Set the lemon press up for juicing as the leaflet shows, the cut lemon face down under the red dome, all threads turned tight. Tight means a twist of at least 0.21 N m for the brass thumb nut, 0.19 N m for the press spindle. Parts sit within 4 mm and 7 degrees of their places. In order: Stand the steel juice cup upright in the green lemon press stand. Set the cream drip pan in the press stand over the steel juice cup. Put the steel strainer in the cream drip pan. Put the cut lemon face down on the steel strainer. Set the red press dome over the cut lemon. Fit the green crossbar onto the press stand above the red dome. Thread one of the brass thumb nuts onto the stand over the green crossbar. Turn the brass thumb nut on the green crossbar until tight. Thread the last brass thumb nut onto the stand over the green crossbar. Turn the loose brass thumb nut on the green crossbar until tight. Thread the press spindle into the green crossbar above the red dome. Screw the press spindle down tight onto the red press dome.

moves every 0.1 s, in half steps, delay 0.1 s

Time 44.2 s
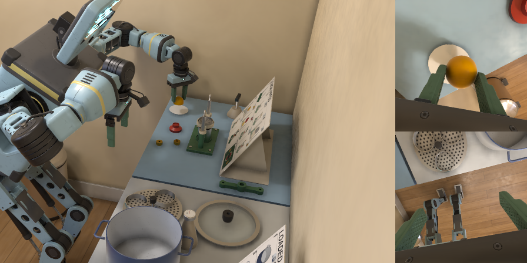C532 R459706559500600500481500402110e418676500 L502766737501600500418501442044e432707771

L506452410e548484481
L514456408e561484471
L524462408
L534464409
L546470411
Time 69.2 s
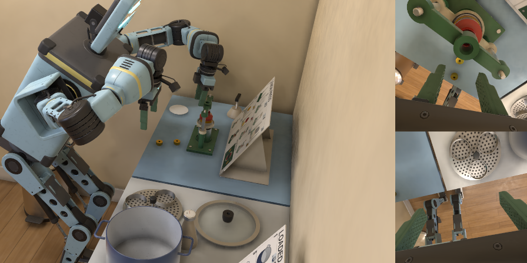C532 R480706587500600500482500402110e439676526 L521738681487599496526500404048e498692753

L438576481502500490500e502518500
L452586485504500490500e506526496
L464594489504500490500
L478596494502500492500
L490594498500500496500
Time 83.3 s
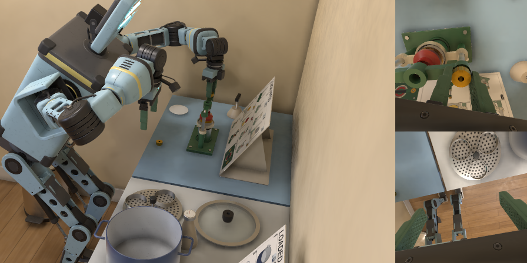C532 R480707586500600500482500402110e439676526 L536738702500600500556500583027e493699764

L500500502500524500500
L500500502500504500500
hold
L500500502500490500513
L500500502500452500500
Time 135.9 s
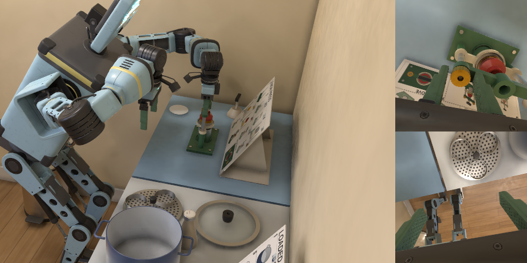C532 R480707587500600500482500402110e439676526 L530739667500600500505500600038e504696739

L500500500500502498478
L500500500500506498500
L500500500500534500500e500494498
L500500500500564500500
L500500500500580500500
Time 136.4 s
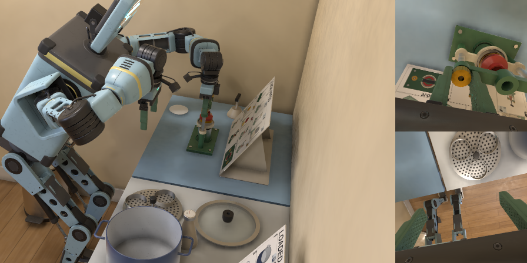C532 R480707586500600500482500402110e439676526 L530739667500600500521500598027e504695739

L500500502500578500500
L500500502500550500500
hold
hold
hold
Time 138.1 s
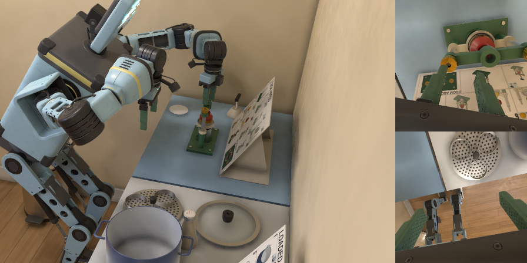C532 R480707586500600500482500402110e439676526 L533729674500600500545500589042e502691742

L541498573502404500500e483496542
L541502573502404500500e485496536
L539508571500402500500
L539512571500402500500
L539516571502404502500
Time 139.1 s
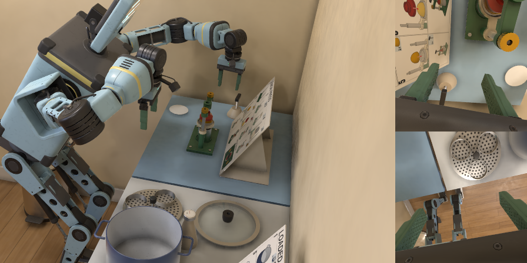C532 R480706587500600500482500402110e439676526 L555733713500600499402500522073e495693759

L539526567500402500500e498510508
L537530567500402500500e500512506
L537534567502404500500e502512500
L537538565502406500500e506514494
L537546563500414500500
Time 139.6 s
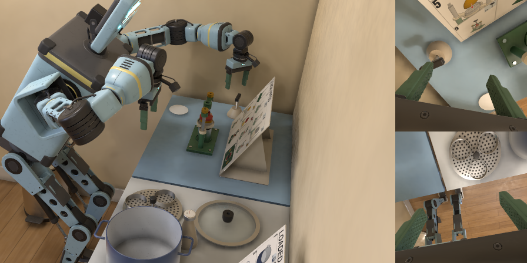C532 R480707587500600500482500402110e439676526 L565741732499600500423499436082e494695761

L533556561500428498500
L523556542502456498500
L512546520502482500500
L504526506500496500500
hold
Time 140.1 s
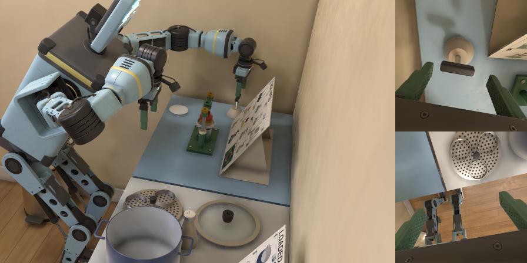C532 R480707587500600500482500402110e439676526 L572754745500600500468500405082e496702759

L500500500
hold
L500504500
L494516504500498500500
L488530510500496500500
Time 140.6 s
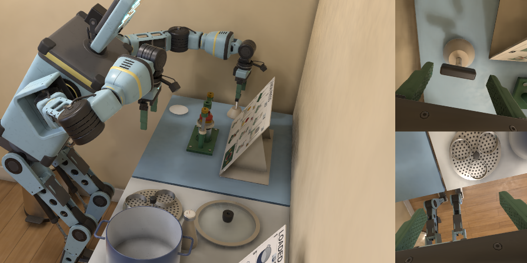C532 R480707587500600500482500402110e439676526 L572756745500600500468500405082e496702759

L490536508500496500500
L498536502
L500522500
hold
hold
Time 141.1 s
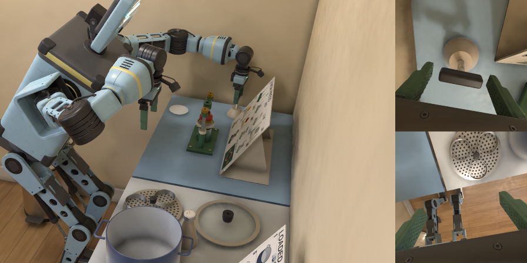C532 R480707587500600500482500402110e439676526 L571764746500600500470500405082e495706761

L500500500500500500472
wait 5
L500500500500500500492
hold
hold
hold
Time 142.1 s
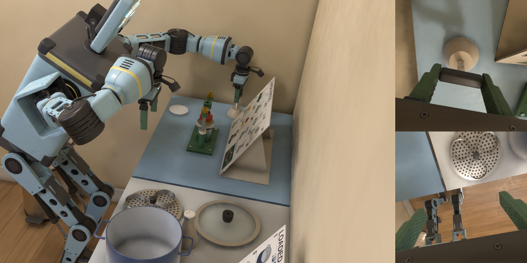C532 R480707587500600500482500402110e439676526 L571764746500600500470500405059e495706761

hold
L500476500
L500448500e500470500
L496420494
L490406486
L481404470500498500500
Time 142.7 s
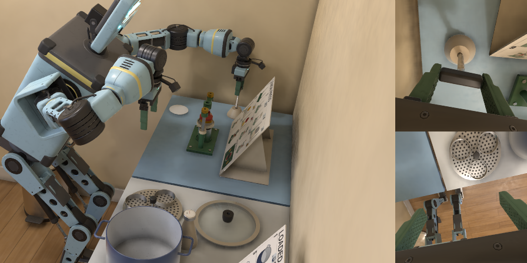C532 R480707587500600500482500402110e439676526 L570751745500600500470500405059e495701762

L471412453500496500500
L463420441500494500500
L459428433500494502500e494464498
L455436427500496502500e494466496
L453442423500496502500e500472490
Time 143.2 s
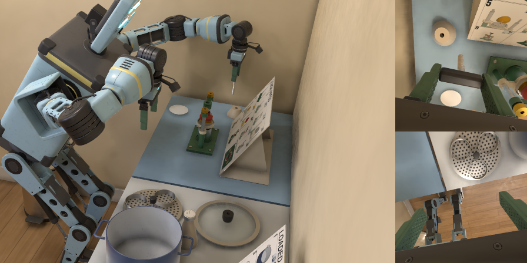C532 R480707587500600500482500402110e439676526 L561729731500600500474500403059e493691763

L451446421500494500500e502478488
L449452419498494500500e502476486
L447456419498494502500e504474480
L448458417500494502500e506474474
L448464415e503460470
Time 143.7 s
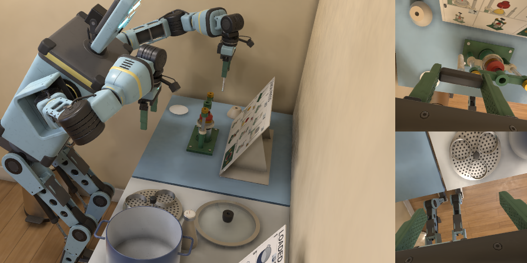C532 R480707587500600500482500402110e439676526 L547715709500600500480500402059e493684759

L448468413500496500500e503458466
L448480417e507474466
L451492423498496502500e509484468
L467512447
L484524474
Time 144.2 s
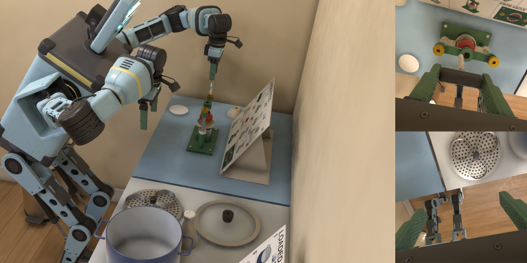C532 R480706587500600500482500402110e439676526 L534710687500600500483500401059e495676751

L494520492500500500500
hold
L500500500
hold
L502502500
L502512500
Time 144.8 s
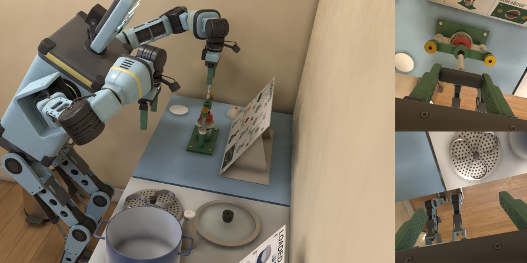C532 R480707587500600500482500402110e439676526 L532713685500600500483500401059e495677750

L502524500
L500532502
L500534500
L500536500
L500536500
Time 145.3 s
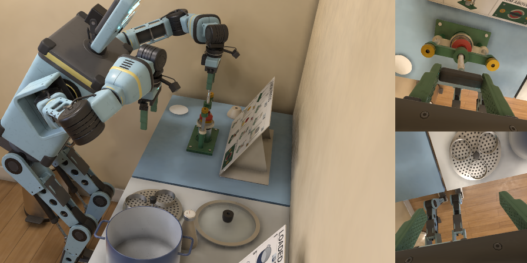C532 R480707587500600500482500402110e439676526 L533719685500600500483500401059e496680751

L500530500
L500520500
L500510500
hold
hold
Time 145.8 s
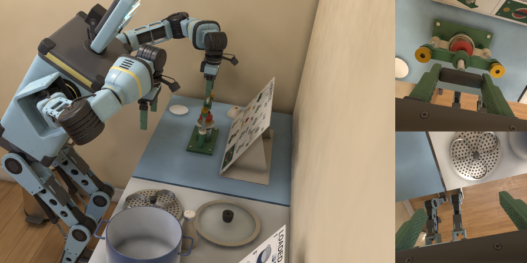C532 R480706587500600500482500402110e439676526 L533726685500600500483500401059e497684752

L502502500500542500500e500500500
L502502500500586500500
L502502500498602500500
L502502500498604500500e502508500
L502502500498606500500
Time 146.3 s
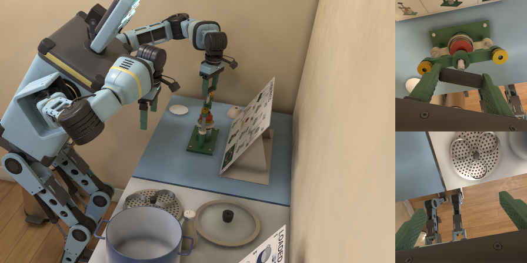C532 R480706587500600500482500402110e439676526 L533726685500600500438500422059e497685752

L502502500498606500500
L502502500498606500500e502512502
L502502500498606500500
L502502500498604500500e502512502
L502502500496604500500
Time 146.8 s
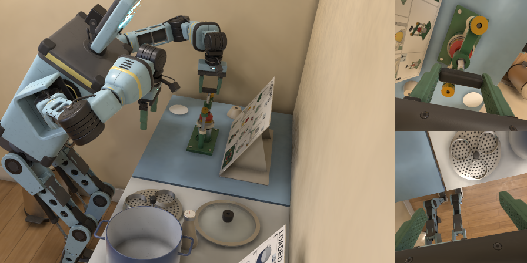C532 R480707587500600500482500402110e439676526 L533726685500600501400500509059e498688751

L502502500496606502500e500508504
L502502500498606500500
L502502500498604500500
L502502500498604500500e502510500
L502502500498604500500
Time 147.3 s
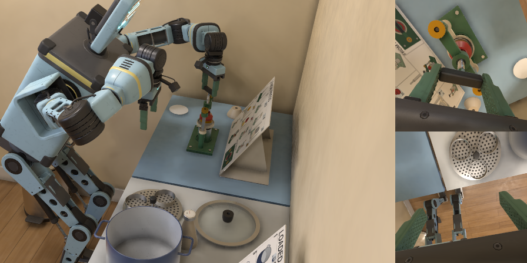C532 R480707587500600500482500402110e439676526 L533726685500600500452500588059e499690751

L502502500498598500500
L502502500498562500500e500504502
L502502500498522500500
hold
hold
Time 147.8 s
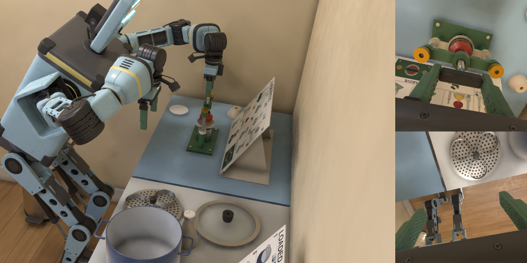C532 R480706587500600500482500402110e439676526 L533727685500600501516499599059e499691751

L500500500500500500500
hold
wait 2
L502502500498500500513
L498502500498498500500
L476502504
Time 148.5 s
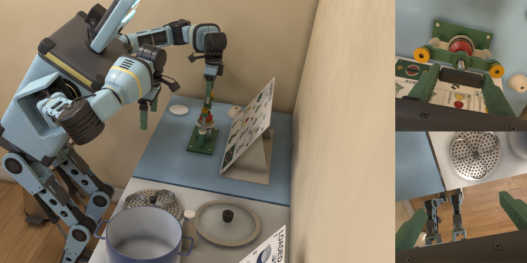C532 R480706587500600500482500402110e439676526 L533727685500600500517500599069e499691751

L456500513
L461500541
L483500566
L509500564500490502500
L529500549500482502500
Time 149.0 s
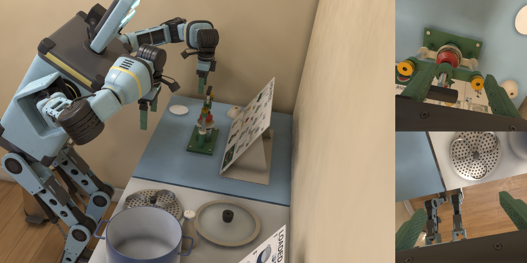C532 R480706587500600500482500402110e439676526 L526727695501600500515500599072e494693760

L537500531500478500500e494494508
L538500519500478500500
L538500501500476500500
L534502483500476500500
L523502464502476498500
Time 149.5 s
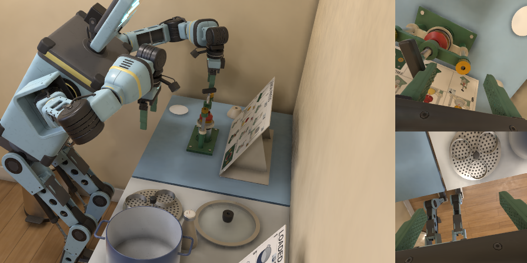C532 R480706587500600500482500402110e439676526 L535727700499600499494501600072e493693762

L505502454502476498500
L483502452500476500500
L467500457500478500500
L452500473500478500500
L444500491500478500500e490494518
